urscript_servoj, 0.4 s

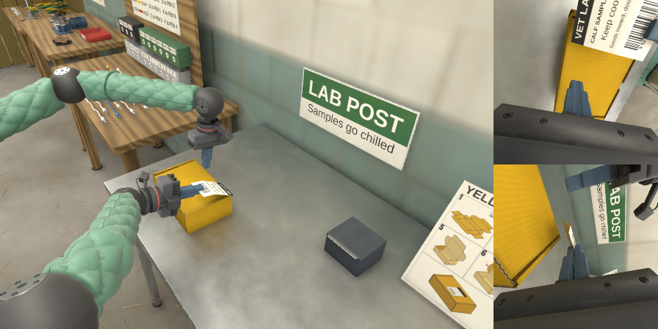R joints 112 25 -121 115 13 -67 24, 850 40 149, 95 21 -23, 22 5 97, 0. L joints 102 31 -98 76 107 -95 -32, 907 154 148, -13 -3 -99, -97 -21 14, 0. Torso joints 485. Base. Camera 697 -721 787, 30 75 -59, 93 -38 -1
servoj([1.9484, 0.4407, -2.1067, 2.0117, 0.2226, -1.1612, 0.4153]) # right
rq_move(255) # right
servoj([1.7810, 0.5360, -1.7072, 1.3346, 1.8611, -1.6526, -0.5666]) # left
rq_move(255) # left
set_torso([0.485])
set_base([0.000, 0.000, 0.0000])

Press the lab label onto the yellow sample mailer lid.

servoj([1.9413, 0.3086, -2.0576, 2.0273, 0.3247, -1.2868, 0.4226]) # right
set_base([0.000, 0.000, -0.0002])
